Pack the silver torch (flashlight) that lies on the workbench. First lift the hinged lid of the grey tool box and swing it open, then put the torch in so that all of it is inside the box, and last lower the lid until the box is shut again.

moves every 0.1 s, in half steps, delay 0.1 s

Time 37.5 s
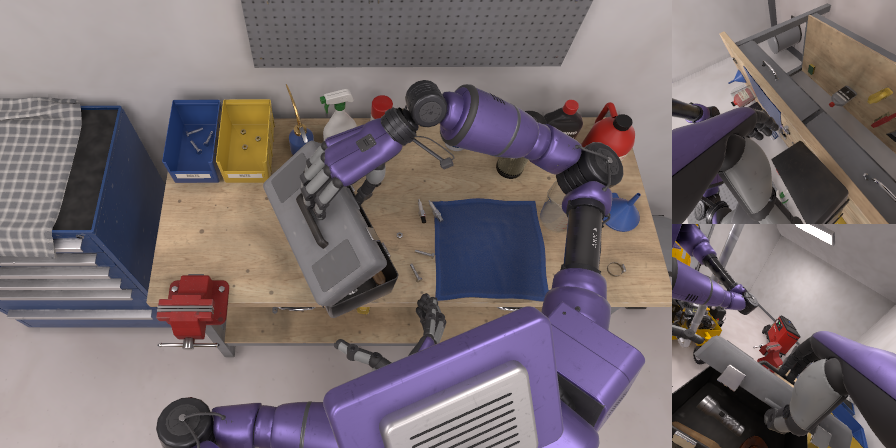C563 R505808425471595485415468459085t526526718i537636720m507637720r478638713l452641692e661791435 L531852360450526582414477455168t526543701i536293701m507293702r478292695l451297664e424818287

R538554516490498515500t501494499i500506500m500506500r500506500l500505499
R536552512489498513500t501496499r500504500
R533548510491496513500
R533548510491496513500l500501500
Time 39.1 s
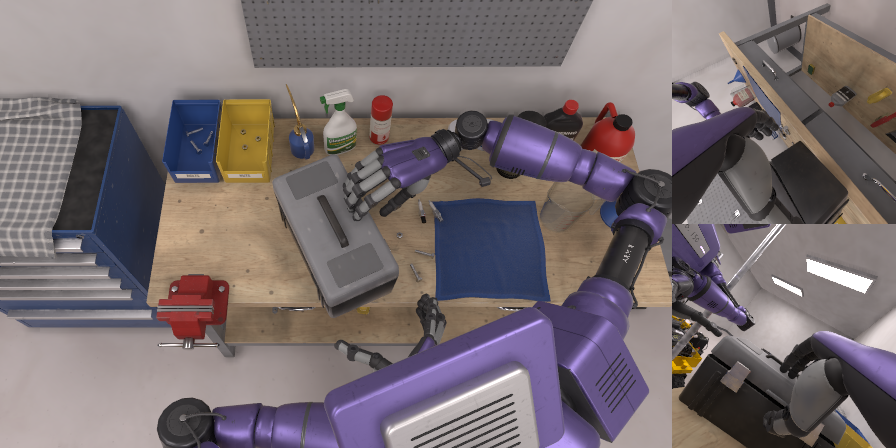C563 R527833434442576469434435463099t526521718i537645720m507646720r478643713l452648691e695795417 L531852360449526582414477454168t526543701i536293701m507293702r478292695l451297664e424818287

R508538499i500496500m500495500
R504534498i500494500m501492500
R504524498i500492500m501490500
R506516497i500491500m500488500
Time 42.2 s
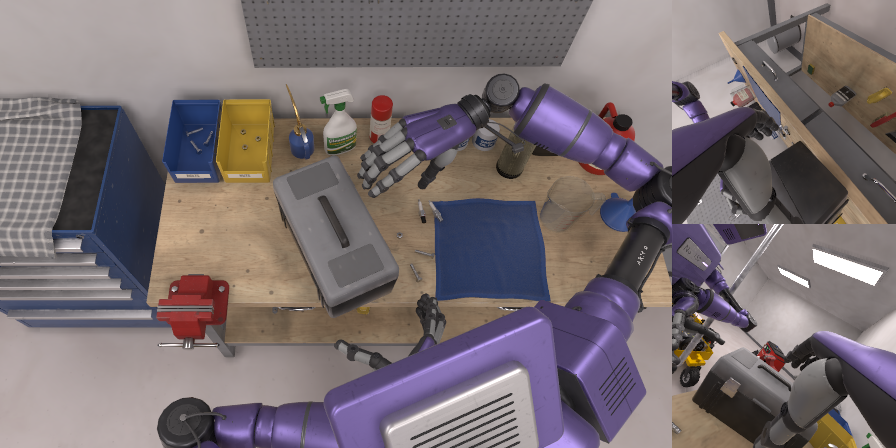C563 R544812442451583473427444460168t526481716i536683718m507683719r478684713l451679681e701785413 L531852360449526582414477454168t526543701i536293701m507293702r478292695l451297664e424818287

done
